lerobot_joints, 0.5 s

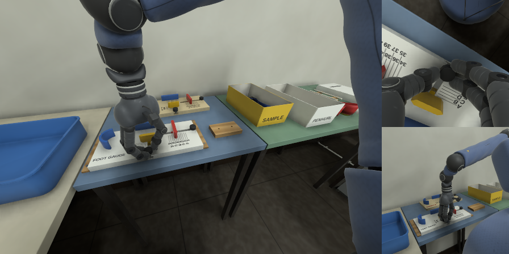R joints 136 15 -96 128 -64 38 84, 442 89 43, 0 0 -100, -58 81 0, 13, tips 0 -18 176, 15 17 177, -15 17 177. Torso joints 303. Base. Camera 141 -12 335, 80 -9 -59, -11 -99 0
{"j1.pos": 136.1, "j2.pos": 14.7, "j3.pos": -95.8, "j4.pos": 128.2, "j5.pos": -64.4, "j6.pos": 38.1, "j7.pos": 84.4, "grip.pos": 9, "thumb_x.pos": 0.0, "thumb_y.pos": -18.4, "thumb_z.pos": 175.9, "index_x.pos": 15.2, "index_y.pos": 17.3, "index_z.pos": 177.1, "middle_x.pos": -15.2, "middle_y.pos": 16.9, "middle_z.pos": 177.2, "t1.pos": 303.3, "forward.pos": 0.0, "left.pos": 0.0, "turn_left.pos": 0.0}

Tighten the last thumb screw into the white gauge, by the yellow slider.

{"j1.pos": 133.7, "j2.pos": 14.9, "j3.pos": -92.9, "j4.pos": 128.2, "j5.pos": -67.6, "j6.pos": 37.7, "j7.pos": 138.7, "grip.pos": 0, "thumb_x.pos": 0.0, "thumb_y.pos": -1.6, "thumb_z.pos": 168.8, "index_x.pos": 15.2, "index_y.pos": 6.9, "index_z.pos": 173.9, "middle_x.pos": -15.2, "middle_y.pos": 2.6, "middle_z.pos": 171.2, "t1.pos": 302.7, "forward.pos": 0.0, "left.pos": 0.0, "turn_left.pos": 0.0}
